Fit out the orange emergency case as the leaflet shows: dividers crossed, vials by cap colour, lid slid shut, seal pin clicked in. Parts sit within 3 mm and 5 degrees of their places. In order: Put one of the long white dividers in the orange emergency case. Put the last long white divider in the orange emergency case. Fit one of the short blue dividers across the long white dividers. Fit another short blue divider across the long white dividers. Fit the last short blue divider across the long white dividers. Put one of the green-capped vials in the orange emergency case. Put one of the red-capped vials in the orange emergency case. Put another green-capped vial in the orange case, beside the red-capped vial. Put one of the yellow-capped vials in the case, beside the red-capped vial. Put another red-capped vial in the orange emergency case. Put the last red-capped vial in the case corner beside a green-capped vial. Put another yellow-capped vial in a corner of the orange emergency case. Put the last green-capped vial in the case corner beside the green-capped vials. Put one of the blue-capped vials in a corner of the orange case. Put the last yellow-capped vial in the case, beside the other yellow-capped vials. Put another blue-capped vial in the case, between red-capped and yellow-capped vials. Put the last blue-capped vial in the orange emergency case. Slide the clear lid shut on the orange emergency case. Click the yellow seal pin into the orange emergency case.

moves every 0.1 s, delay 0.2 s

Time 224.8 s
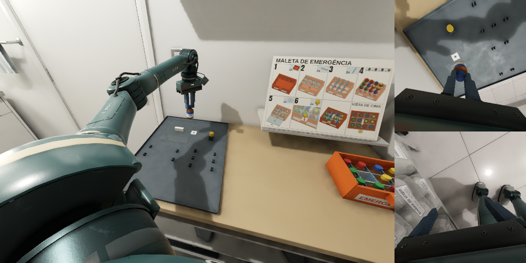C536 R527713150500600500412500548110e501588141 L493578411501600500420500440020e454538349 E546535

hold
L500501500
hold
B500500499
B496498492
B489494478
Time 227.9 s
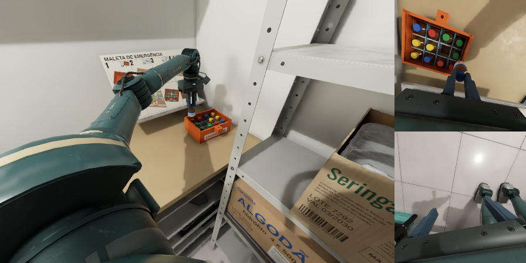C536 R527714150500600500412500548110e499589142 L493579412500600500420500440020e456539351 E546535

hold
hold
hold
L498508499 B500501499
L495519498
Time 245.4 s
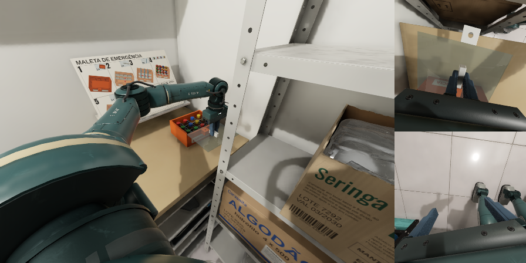C536 R527714150500600500412500548110e501589142 L519600385501600500421501438013e453544349 E546535

L495501506
hold
hold
hold
L493501509
L486501517
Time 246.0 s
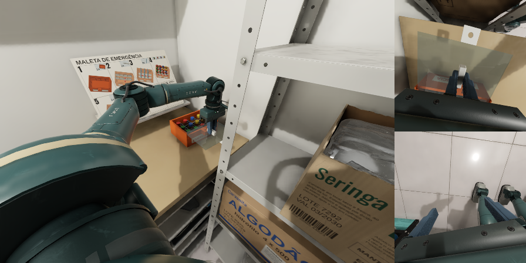C536 R527714150500600500412500548110e501589142 L517600388501600500421501438013e452544349 E546535

L482501523
L481501524
L481501525
L480501524
L481501524
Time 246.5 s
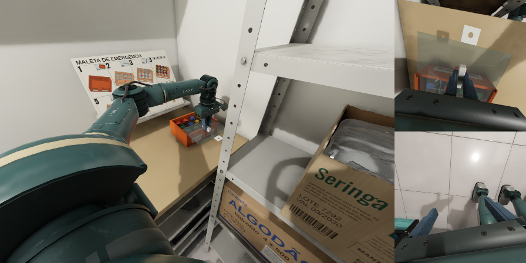C536 R527714150500600500412500548110e501589142 L509600399501600500421501438013e452545349 E546535

L481501524
L483501522
L484501519
L488501515
L492501511
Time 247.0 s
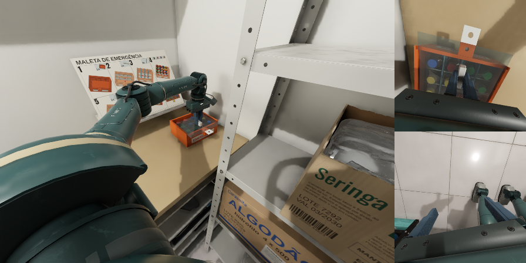C536 R527714150500600500412500548110e501589142 L500600410501600500421501438013e455545349 E546535

L495501506
hold
hold
L498501502500500500523
hold
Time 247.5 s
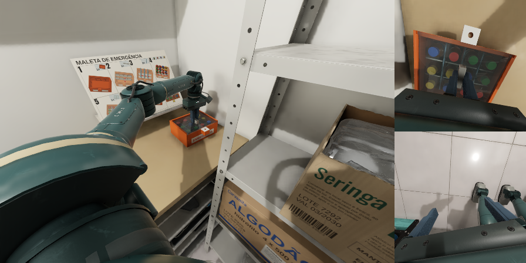C536 R527714150500600500412500548110e501589142 L497600413501600500421501438013e457545350 E546535

L500501501
hold
hold
hold
L500497499
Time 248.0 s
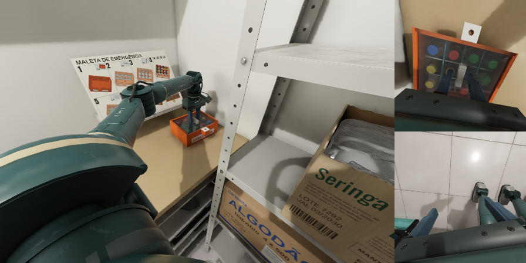C536 R527714150500600500412500548110e501588142 L497600414501600500421501438036e457545349 E546535

L500486497
L498475492
L493474478
L488479463
L484487451500501501500
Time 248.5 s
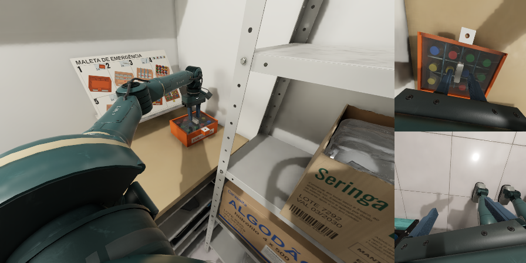C536 R527714150500600500412500548110e501588142 L495591407501600500421501438036e451542349 E546535

L482494442
L478499437
L473500437
L467500441
L459500447498501500500
